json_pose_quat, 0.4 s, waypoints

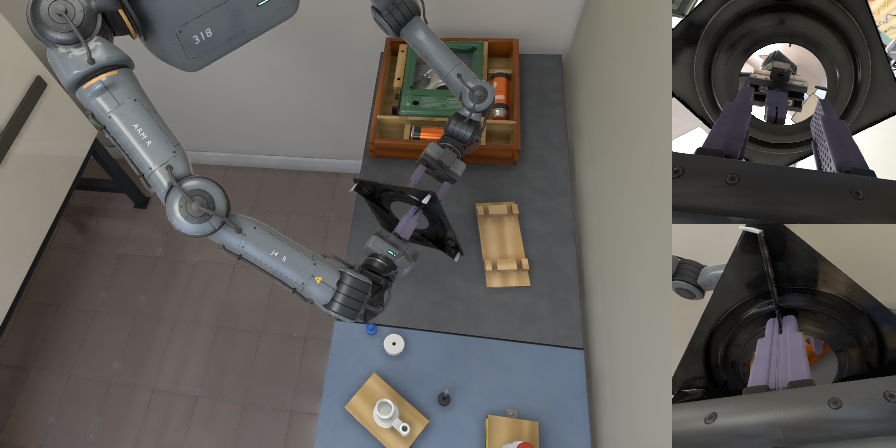R 456 97 391, -38 93 0, 86 35 -38, 1. L 410 155 339, 38 -93 -1, 85 35 -38, 52. Base. Camera 850 -245 1262, -47 20 -86, 58 80 -13
{"right": {"position": [0.456, 0.097, 0.391], "rotation": [0.652, -0.502, -0.498, -0.273], "gripper": 0.001}, "left": {"position": [0.410, 0.155, 0.339], "rotation": [0.494, 0.274, 0.658, -0.498], "gripper": 0.052}, "base": [0.000, 0.000, 0.000]}

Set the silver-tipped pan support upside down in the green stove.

{"right": {"rotation": [0.654, -0.501, -0.497, -0.273], "gripper": 0.000}, "left": {"position": [0.411, 0.153, 0.340], "rotation": [0.498, 0.272, 0.653, -0.502]}}
